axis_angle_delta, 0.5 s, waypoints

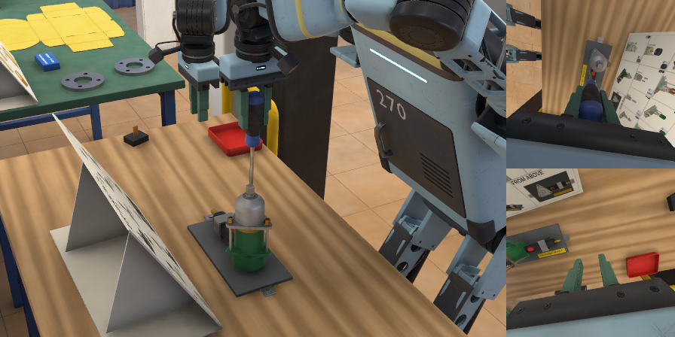R 434 -274 211, 0 0 -100, -1 -100 0, 30. L 430 -31 305, 0 0 -100, 100 -1 0, 29. Base. Camera 925 925 849, -39 -76 -51, -89 45 2

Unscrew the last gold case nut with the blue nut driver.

right position: 0.0 1.1 0.7; rotation: -0.01 0.00 -1.00 1.7
left position: 0.0 0.0 1.6; rotation: 0.03 -0.01 1.00 4.1; gripper: 0.0
base: 0.1 0.0 0.0
